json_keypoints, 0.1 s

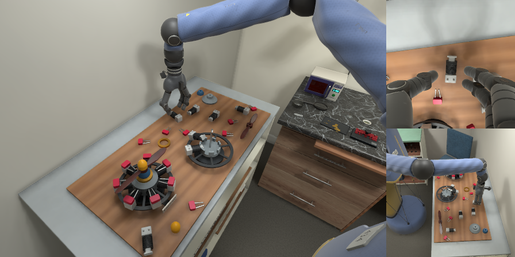R 895 -226 76, -1 0 -100, 5 -100 0, 52, tips 0 -38 176, 15 37 178, -15 36 178. Base. Camera 249 267 672, 54 -51 -66, -66 -75 4
{"arm": {"points": [896.1, -226.0, 196.0, 893.1, -189.9, 76.2, 896.4, -261.6, 75.9], "thumb": [0.0, -37.9, 176.5], "index": [15.2, 36.8, 177.9], "middle": [-15.2, 36.0, 177.7]}, "base": [0.0, 0.0, 0.000]}

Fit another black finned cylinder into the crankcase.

{"arm": {"points": [895.5, -226.0, 195.2, 892.8, -190.5, 75.3, 896.0, -261.1, 75.1], "thumb": [0.0, -35.9, 176.5], "index": [15.2, 34.7, 177.8], "middle": [-15.2, 34.2, 177.8]}, "base": [0.1, 0.0, 0.000]}
